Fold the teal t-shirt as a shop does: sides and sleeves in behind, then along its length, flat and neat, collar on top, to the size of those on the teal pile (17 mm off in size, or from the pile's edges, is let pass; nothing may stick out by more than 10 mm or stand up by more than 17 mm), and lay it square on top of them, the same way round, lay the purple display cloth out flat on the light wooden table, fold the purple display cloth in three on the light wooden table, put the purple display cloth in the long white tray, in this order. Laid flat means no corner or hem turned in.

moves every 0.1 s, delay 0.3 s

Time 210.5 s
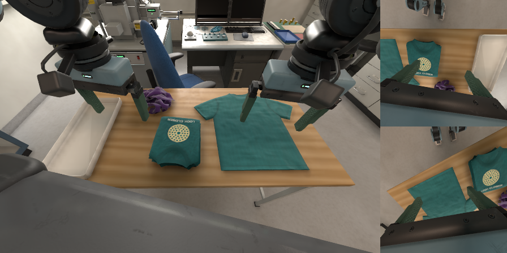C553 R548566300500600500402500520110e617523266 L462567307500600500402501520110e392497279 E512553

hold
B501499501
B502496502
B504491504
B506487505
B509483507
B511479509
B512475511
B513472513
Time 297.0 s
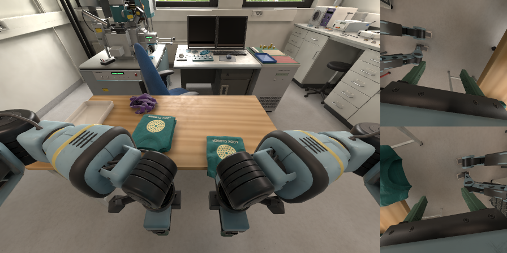C545 R526616277500600500501500400084e601565295 L488617277500600500499500600084e413559297 E500545

hold
hold
hold
R501504503502500500500 L501504503502501500500
R501509505504500500500 L501509505504501500500
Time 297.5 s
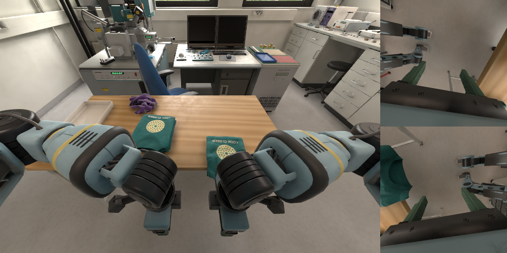C545 R526616277500600500501500400084e601565295 L488617277500600500499500600084e413559296 E500545

R502512507506500500500 L502512507506501500500
R503512508507500500503 L503512508507501499500
R504513508508500500500 L504513509508502499500
R504513508508500500500 L504514509508502500503
R505514509509500500500 L505514509509502500500
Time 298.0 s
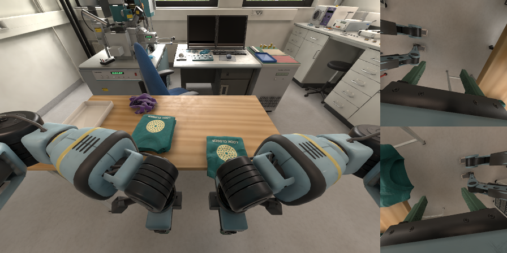C545 R526620279500600507501507400084e602567294 L488620279500600507501493600084e414561297 E500545

R505514509510500500500 L505514509510502499500
R506514509511500500500 L506514509511502499500
R507513510512500500500 L507513510512502499500
R509514510513500500503 L508513510513502498500
R510514509514500500500 L509513509514502498503
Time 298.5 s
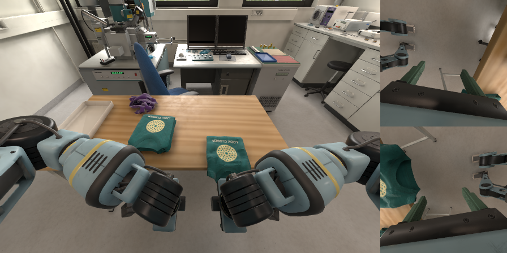C545 R529627284500597523501523403087e603570292 L491628284502597523504477597087e418565297 E500545

R510512509515500500500 L509513510515502499500
R511511509515500500500e503507495 L510512510515502499500
R512511509516501500500 L511511509515502498500
R513509509516500500500 L512509509516503498500e521509501
R513508508516500500503 L512508508517503498500e523509500
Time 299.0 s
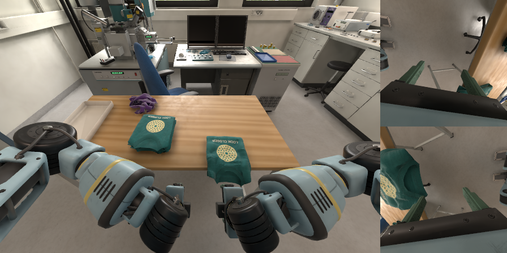C545 R533634289499588547501547412090e606575289 L495635289505588547507453588090e426571298 E500545

R514507508517500500500 L513507508517502498503
R514506508518500500500e507515488 L514506507517502497500
R514505507518500499500e510519483 L514505506517503497500
R514503506517500499500e512519480 L514504506517503498500
R514502506517500500500e513517480 L514502506517502498500
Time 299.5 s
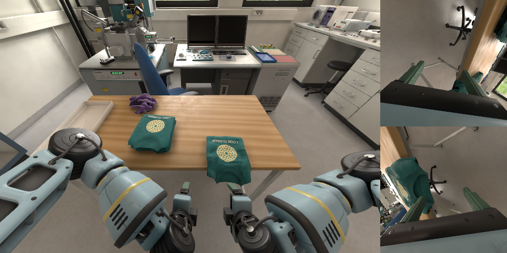C545 R541639294499570571500571430093e610581284 L502640294511570571508429570093e438577297 E500545

R514501505517500500500e514515480 L513502505516502497500
R514499505517500500503e513513479 L513500505516502497500e516515493
R514499504516500500500e513511479 L513498504515502497500e510519490
R513498503515500500500e512511480 L513498503515502498500e506521490
R511496503515499500500e511509481 L512497503514502498500e505519490
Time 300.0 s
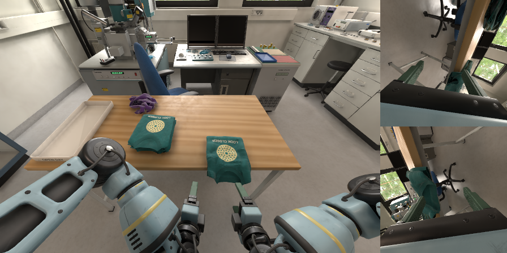C545 R548640297500545590500590455093e616590273 L509641297517544588507410544093e449583295 E500545

R511496503514499500500e510508481 L512497503513502497503e504517490
R511496503513500500500e509507482 L511496503513502497500e503515490
R510496502512500500500e508506482 L510496502512502498500e501515490
R509495502511500500500e508506483 L510495502511502498500e500514491
R508494502510500500500e507505485 L509495502510502498500e500512492
